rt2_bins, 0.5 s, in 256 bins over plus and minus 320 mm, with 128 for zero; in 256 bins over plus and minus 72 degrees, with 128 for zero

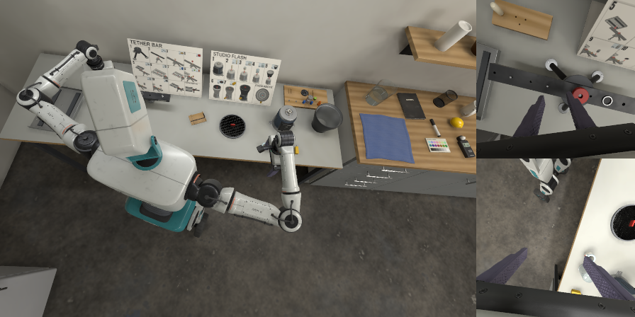R 329 -430 253, 0 0 -100, 90 43 0, 128. L 429 502 173, 0 0 -100, 65 -76 0, 49. Base. Camera -97 -305 1218, 37 2 -93, 35 -93 12

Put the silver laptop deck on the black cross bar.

0 128 128 128 128 128 128 0 112 153 125 128 128 194 156 128 128 128
